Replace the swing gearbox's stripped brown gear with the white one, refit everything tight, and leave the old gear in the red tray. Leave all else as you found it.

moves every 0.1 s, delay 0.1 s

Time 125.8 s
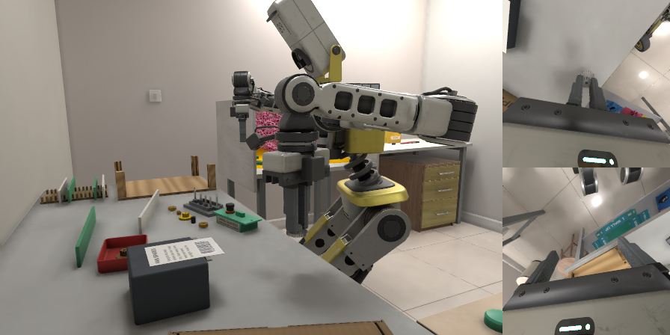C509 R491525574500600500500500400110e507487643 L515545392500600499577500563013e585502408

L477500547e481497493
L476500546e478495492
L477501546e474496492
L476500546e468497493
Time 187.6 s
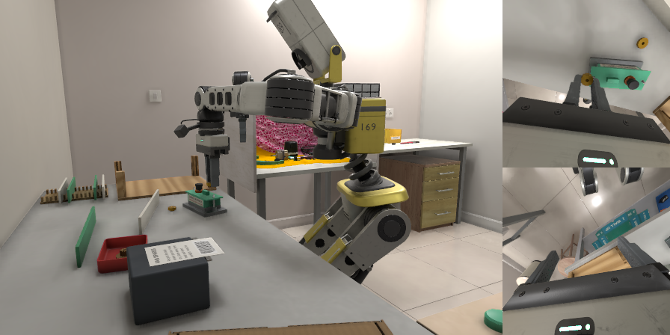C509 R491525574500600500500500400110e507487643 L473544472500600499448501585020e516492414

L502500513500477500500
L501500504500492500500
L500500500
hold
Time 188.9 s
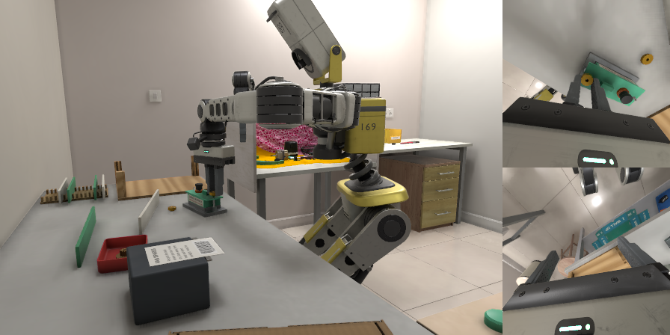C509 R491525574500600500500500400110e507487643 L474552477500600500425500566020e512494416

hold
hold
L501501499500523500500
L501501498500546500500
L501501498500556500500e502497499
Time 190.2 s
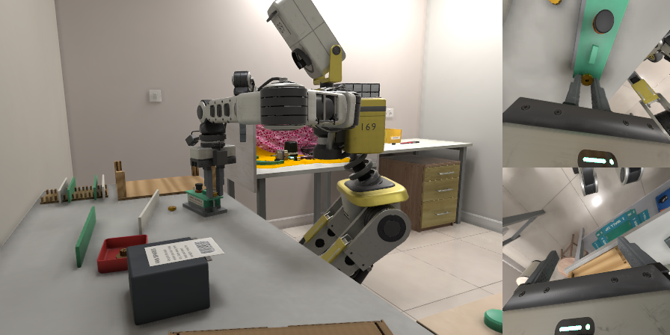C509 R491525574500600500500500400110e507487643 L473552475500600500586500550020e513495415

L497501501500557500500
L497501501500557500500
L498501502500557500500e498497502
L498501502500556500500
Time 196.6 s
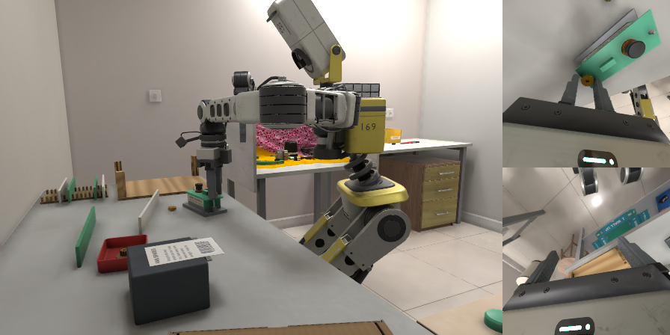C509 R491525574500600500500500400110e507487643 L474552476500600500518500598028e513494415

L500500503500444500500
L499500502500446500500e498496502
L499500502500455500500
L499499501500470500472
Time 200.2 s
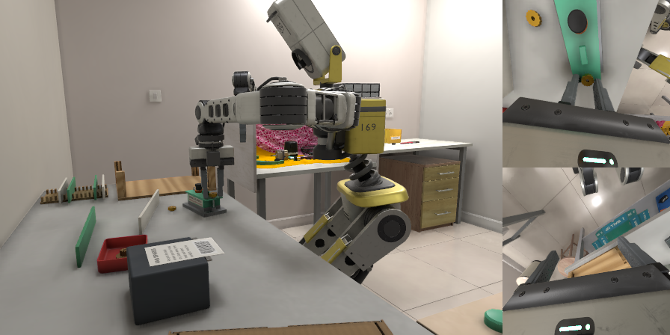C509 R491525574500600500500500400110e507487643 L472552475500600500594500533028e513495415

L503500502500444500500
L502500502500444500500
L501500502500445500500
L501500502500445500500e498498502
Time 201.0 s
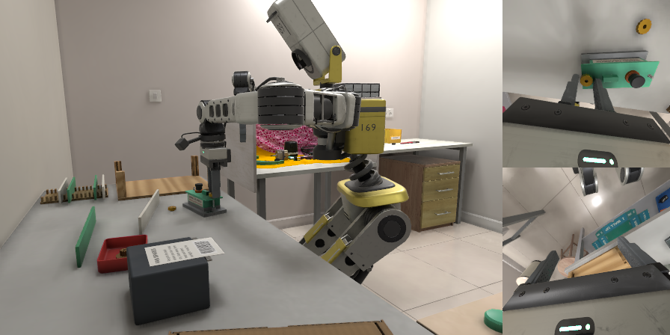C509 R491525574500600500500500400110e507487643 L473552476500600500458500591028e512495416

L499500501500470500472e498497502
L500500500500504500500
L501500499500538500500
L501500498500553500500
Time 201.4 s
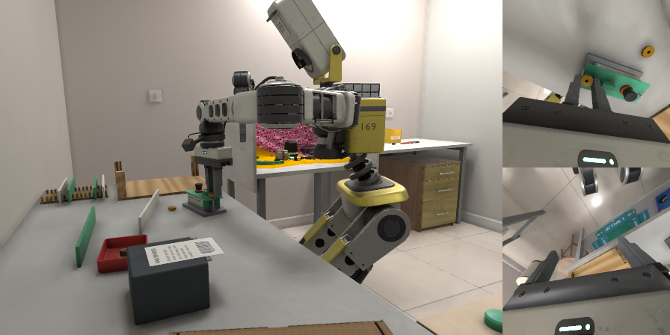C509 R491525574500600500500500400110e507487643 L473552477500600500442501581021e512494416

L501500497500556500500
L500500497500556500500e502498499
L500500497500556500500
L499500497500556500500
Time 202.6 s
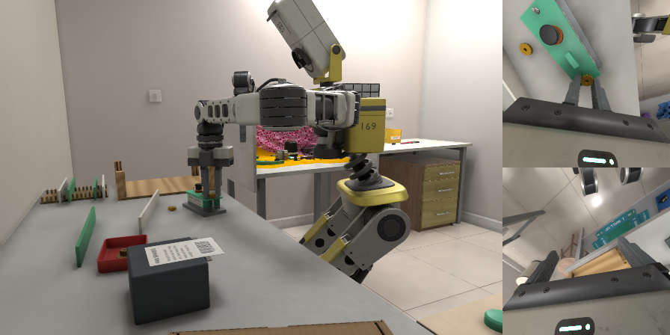C509 R491525574500600500500500400110e507487643 L472552475500600500595500469021e513495415

L497500501500554500500
L498500501500545500500
L498499501500534500500
L499499501500519500500
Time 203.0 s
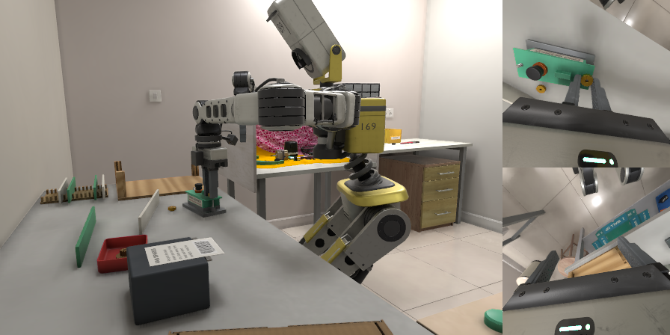C509 R491525574500600500500500400110e507487643 L471552475500600500550500414021e512495416

hold
hold
hold
hold
L500500500500477500510
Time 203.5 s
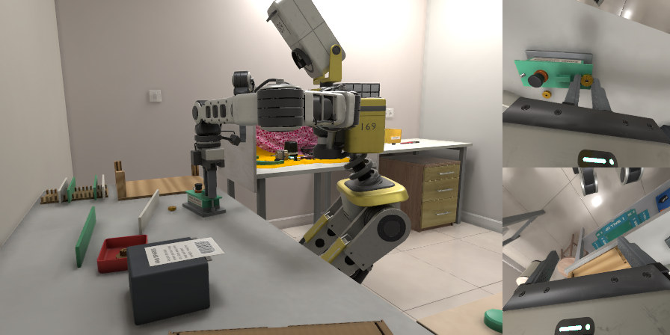C509 R491525574500600500500500400110e507487643 L471552475500600500541500409021e512495416

L500500498500454500508
L501500498500444500500e502497499
L502500498500444500500
L503500499500444500500
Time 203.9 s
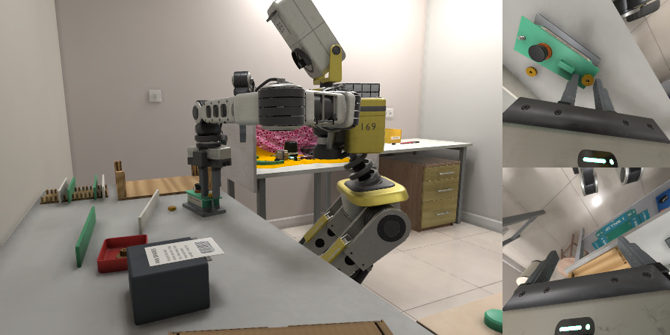C509 R491525574500600500500500400110e507487643 L471552475500600500588500452029e512495416

L503501499500444500500
L503501500500444500500
L503500501500444500500e501497499
L502500501500444500500
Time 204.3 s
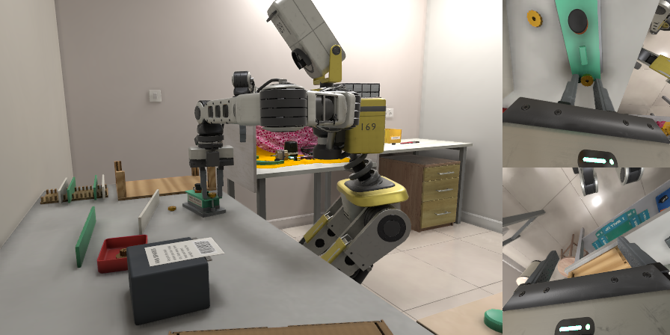C509 R491525574500600500500500400110e507487643 L472552474500600500594500533029e513495415

L502500501500444500500
L502500502500444500500
L501500502500444500500
L501500503500445500500e498497502
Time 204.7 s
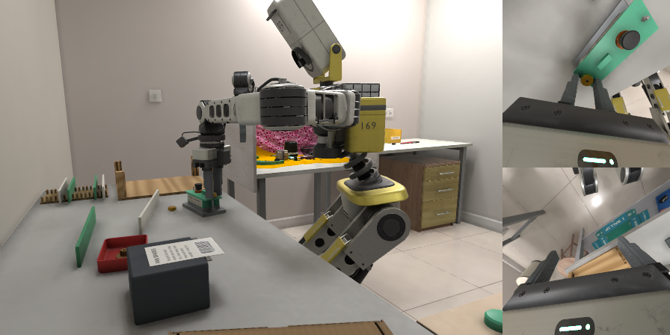C509 R491525574500600500500500400110e507487643 L473552475500600500538500592029e513495415

L500500503500445500500
L499499503500444500500
L499500502500445500500
L499500502500455500500
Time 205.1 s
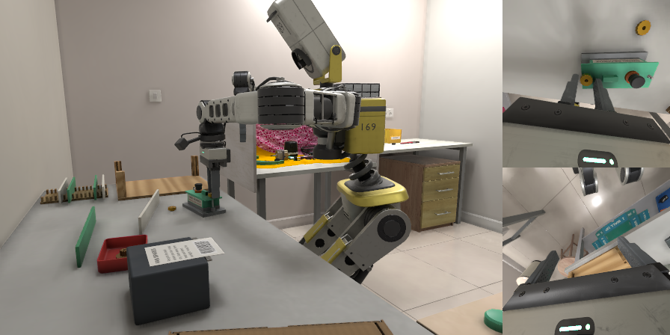C509 R491525574500600500500500400110e507487643 L473552476500600500458500591029e512495416

L499500501500471500471
L500500500500505500500e501496499
L501500499500537500500
L501500498500553500500
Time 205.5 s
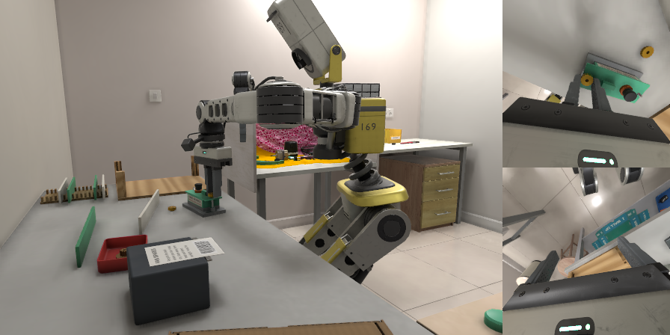C509 R491525574500600500500500400110e507487643 L473552476500600499442500582021e512494416

L501500497500556500500
L500500497500556500500
L499500497500556500500
L499500498500556500500e501497500
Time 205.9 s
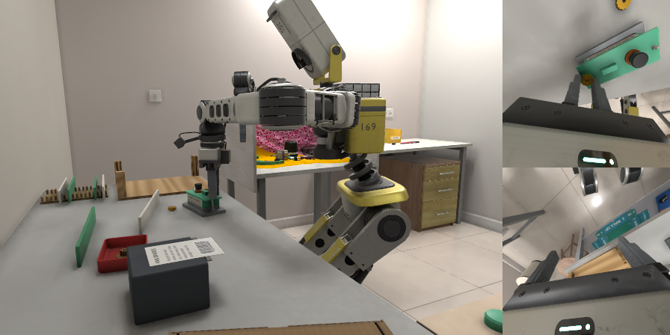C509 R491525574500600500500500400110e507487643 L473552475500600500521500598021e513495415

L498500498500556500500
L498500498500556500500
L498500498500556500500
L497500499500556500500
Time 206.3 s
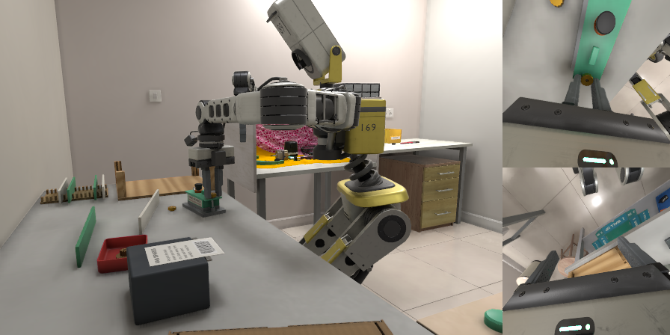C509 R491525574500600500500500400110e507487643 L472552475499600500587500549021e513495415

L497500500500556500500
L497500500500556500500e497497503
L497500501500556500500
L497500501500556500500
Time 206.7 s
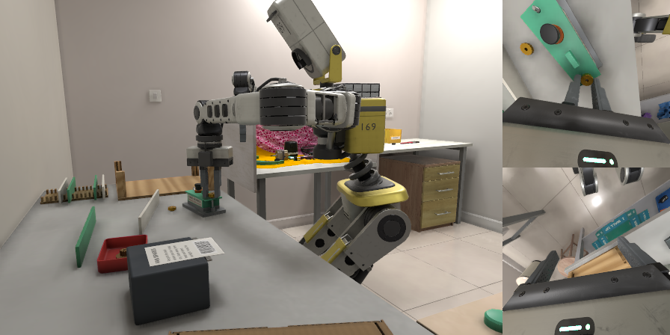C509 R491525574500600500500500400110e507487643 L471552474500600500595500468021e513495415

L498500502500554500500
L498500502500545500500
L499500501500533500500
L499500501500518500500
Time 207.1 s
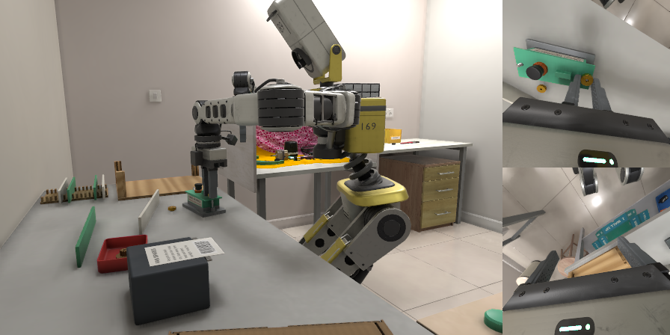C509 R491525574500600500500500400110e507487643 L470552475500600501550500413021e512495416

L499500500500507500500
hold
hold
L500500499499477500510e500497500
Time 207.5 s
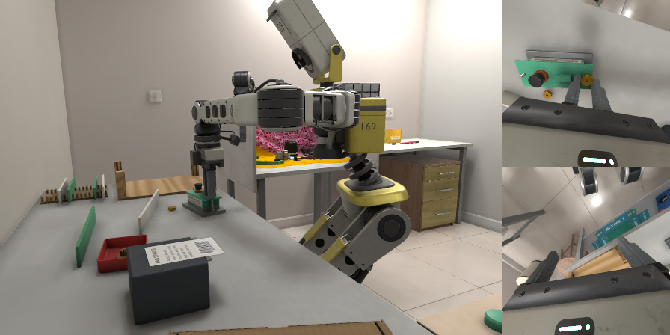C509 R491525574500600500500500400110e507487643 L470552475500600501540500408021e512496416

L500500499499456500507
L501500499500448500500
L502501498500448500500
L503501498500448500500e503498498
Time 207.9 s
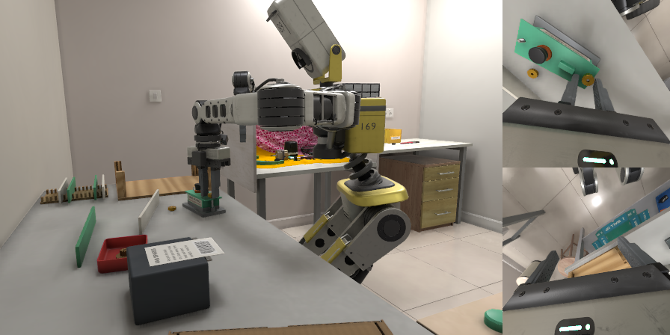C509 R491525574500600500500500400110e507487643 L470552475500600500586500448028e512495416

L503500499500448500500
L503499500500448500500
L502500501500448500500
L502500501500448500500
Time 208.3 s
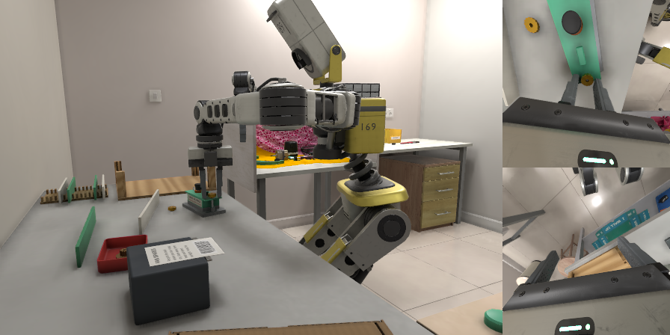C509 R491525574500600500500500400110e507487643 L472552474500600500597500523028e513495415

L502500501500450500500e501497499
L502500501500457500500
L501500501500470500472
L500501500500503500500
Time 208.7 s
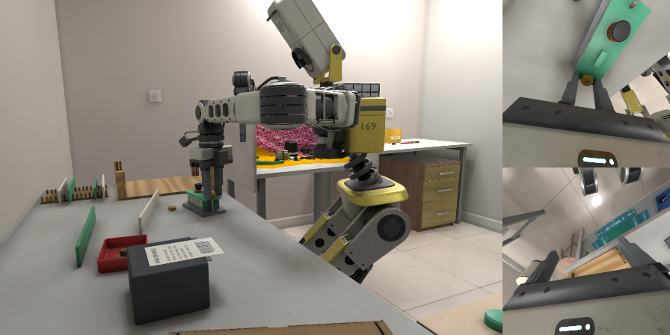C509 R491525574500600500500500400110e507487643 L472552475500600500561500579028e513494415

L498500499500535500500
L498500499500550500500
L497500499500552500500
L497500499500552500500e500498500
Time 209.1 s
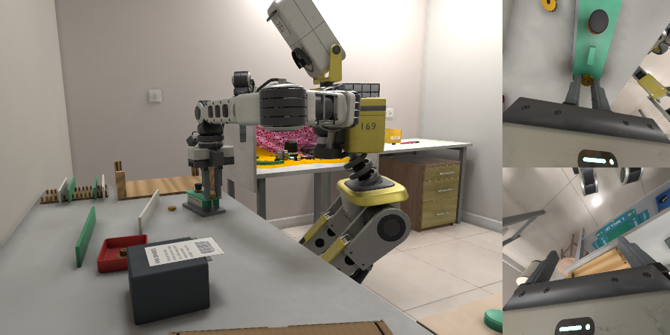C509 R491525574500600500500500400110e507487643 L472552474500600500591500541020e513495415

L497500500500552500500
L497500500500552500500
L497500501500552500500
L497500501500552500500
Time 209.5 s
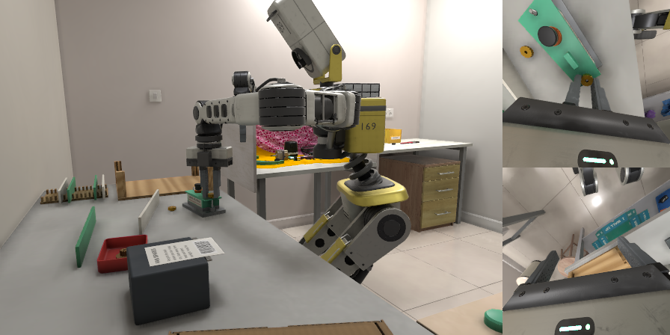C509 R491525574500600500500500400110e507487643 L471552474500600500594500465020e513495415

L498500502500551500500e498497502
L498500502500543500500
L498500501500529500510
L499500500500497500509
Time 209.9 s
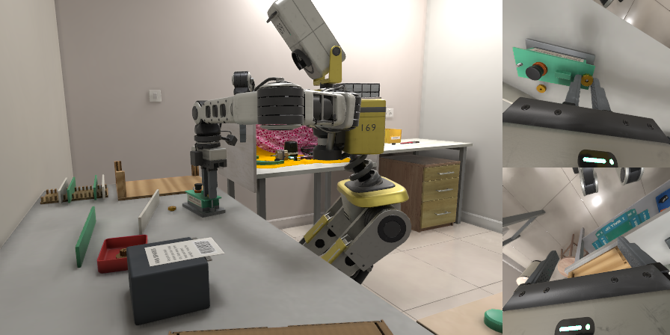C509 R491525574500600500500500400110e507488643 L470552475500600500551500414020e512495416

L501500499500465500500
L502500499500450500500
L502500499500448500500
L503500499500448500500e503498497
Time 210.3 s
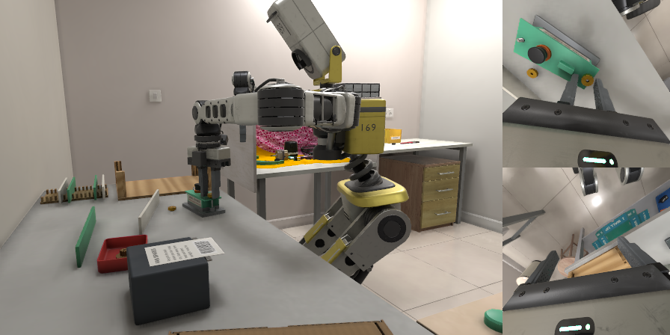C509 R491525574500600500500500400110e507487643 L470552475500600500586500448030e512495416

L503500499500448500500
L502501500500448500500
L502501500500448500500
L503500501500448500500e501497500
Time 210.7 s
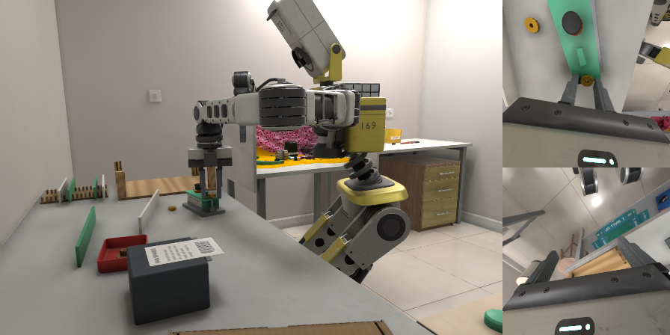C509 R491525574500600500500500400110e507487643 L471553474500600500597500523029e513495415

L503500501500450500500
L501499501500458500500
L500499501500471500471
L500500500500503500500
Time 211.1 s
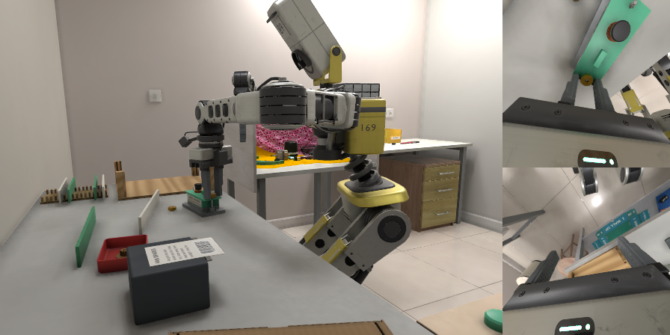C509 R491525574500600500500500400110e507488643 L472552475500600500562500579029e513495415

L499500499500534500500
L498500499500549500500
L498500499500552500500e499499501
L498500499500552500500
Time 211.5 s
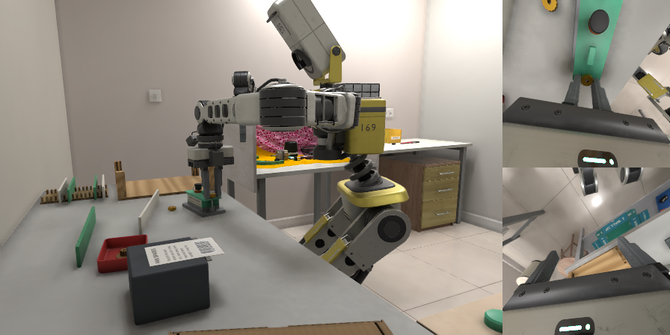C509 R491525574500600500500500400110e507488642 L472552474500600500591500541021e513495415

L497500500500552500500
L497500500500552500500
L497500501500552500500e498498502
L497500501500552500500
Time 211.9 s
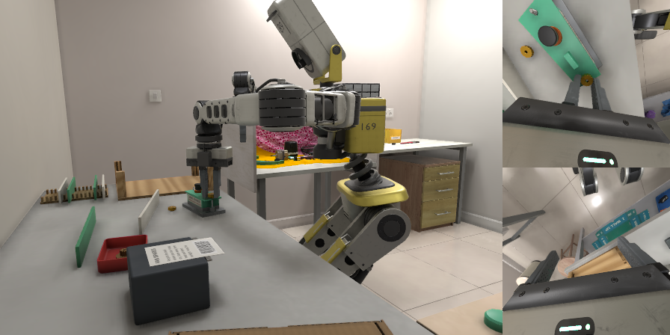C509 R491525574500600500500500400110e507487643 L471552474500600500594500465021e513495415

L498500502500551500500
L498500502500543500500
L498500502500533500500
L499500501500519500500
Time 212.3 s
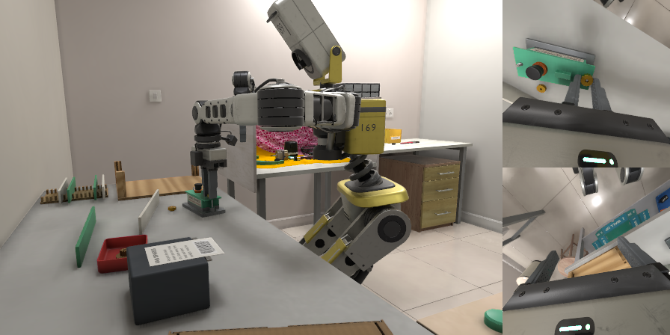C509 R491525574500600500500500400110e507488642 L470552475500600500550500414021e512495416

hold
hold
L499500500500499500510
L499500500500499500507
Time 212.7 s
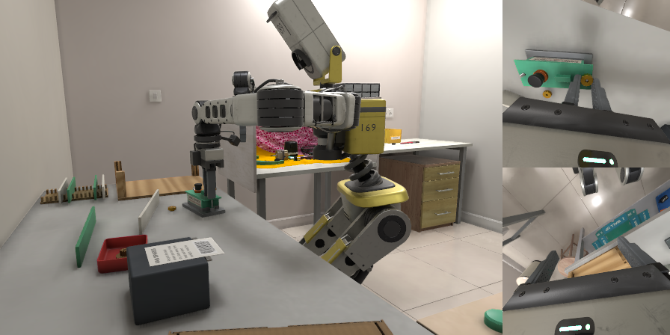C509 R491525574500600500500500400110e507488643 L470552475500600500540500408021e512496416

L500500500500500500500
hold
L500499500
L500494500
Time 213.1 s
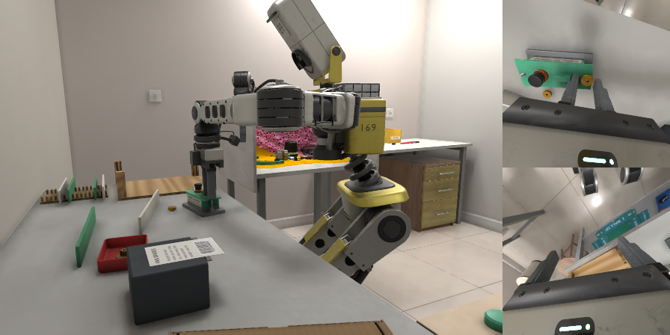C509 R491525574500600500500500400110e507488643 L470552475500600500540500409028e512496416

L499489501500498500510
L494485503500488500500
L487484506500477500500e491490507
L480490508500467500500
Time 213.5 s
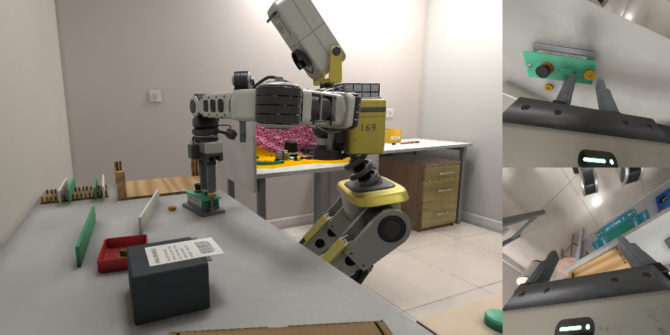C509 R491525574500600500500500400110e507488643 L468547476500600500551500414038e511494417

L476497510500459500500
L474501511500456500500
L474500512500455500500
L475500511500455500500
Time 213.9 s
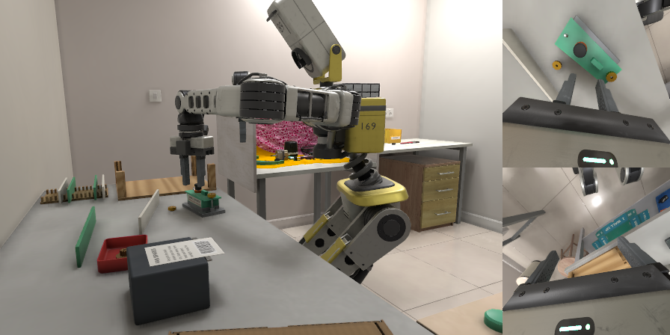C509 R491525574500600500500500400110e507487643 L458546480500600500591500459038e504492423

L475500511500455501500e485497518
L476502510500455501500e486496518
L478504509500457501500
L481512508500465500500
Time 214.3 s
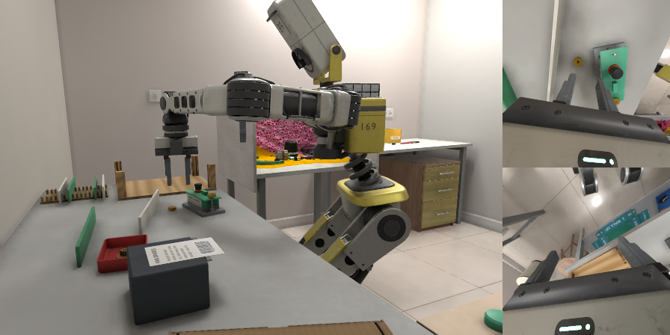C509 R491525574500600500500500400110e507487643 L447546485500600500597500525038e497491431

L484519507500474500500
L490523504500486501500
L496521501
L499513500
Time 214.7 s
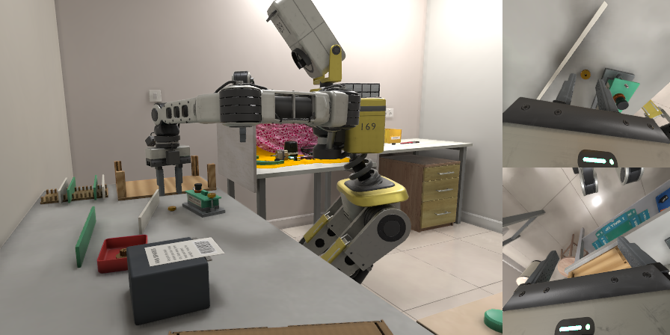C509 R491525574500600500500500400110e507487643 L441554487500600500584500555038e493494437

L500504500500500500500
hold
hold
L501508500
L501516500501501500500
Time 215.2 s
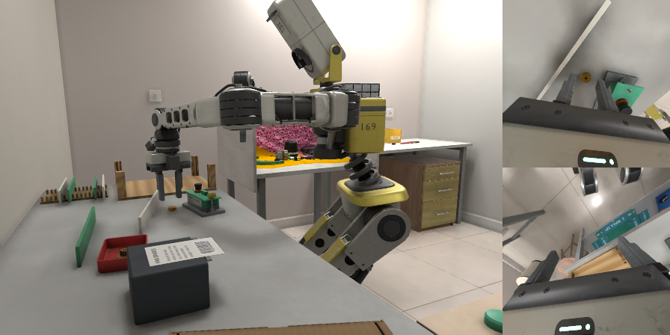C509 R491525574500600500500500400110e507487643 L441556487500600500584500555038e492496437

L501518499
L500515499500500500500
L500510500
hold
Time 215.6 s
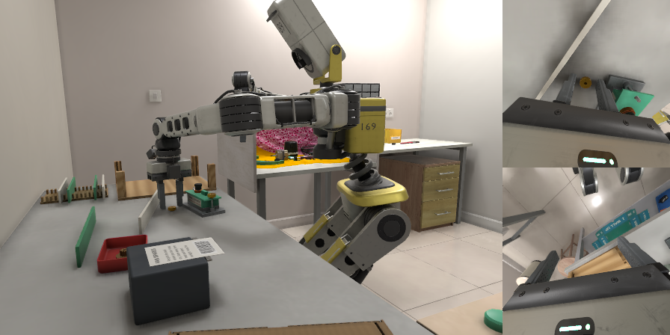C509 R491525574500600500500500400110e507487643 L441563487500600500584500554038e493499437

hold
L500500500500500500462
hold
hold
